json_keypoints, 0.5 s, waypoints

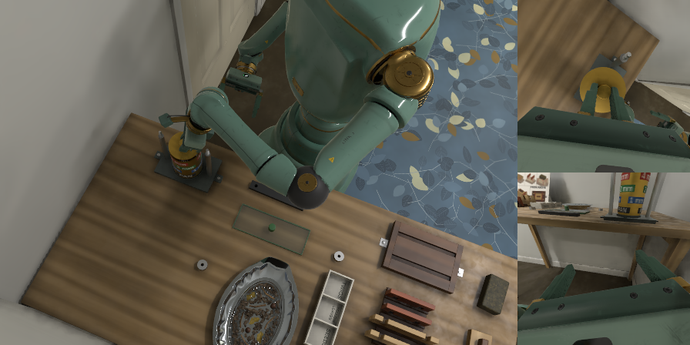R 291 -110 768, 63 76 -13, 76 -59 26, 110. L 517 26 962, 31 -18 -93, -50 -87 0, 23. Base. Camera 660 576 2083, -23 -32 -92, -88 47 6
{"right": {"points": [214.7, -202.1, 783.3, 240.9, -72.2, 750.7, 340.3, -148.7, 785.1]}, "left": {"points": [480.3, 47.2, 1073.9, 506.9, 7.3, 961.8, 528.0, 44.4, 961.8]}, "base": [0.0, 0.0, 0.000]}

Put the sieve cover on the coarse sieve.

{"right": {"points": [215.0, -202.1, 784.3, 241.3, -72.1, 751.8, 340.6, -148.6, 786.3]}, "left": {"points": [480.1, 47.2, 1061.8, 509.2, 11.4, 949.8, 525.7, 40.3, 949.8]}}
